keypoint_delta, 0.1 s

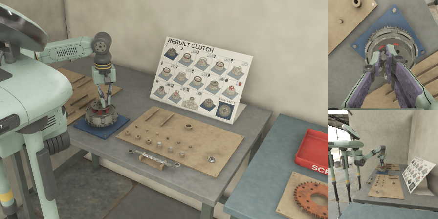R -216 741 1239, 0 100 0, -95 0 -32, 9. Base. Camera 856, 1 53 85, 100 -3 0

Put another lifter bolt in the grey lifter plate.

R500500500497500494503500506 B500500500
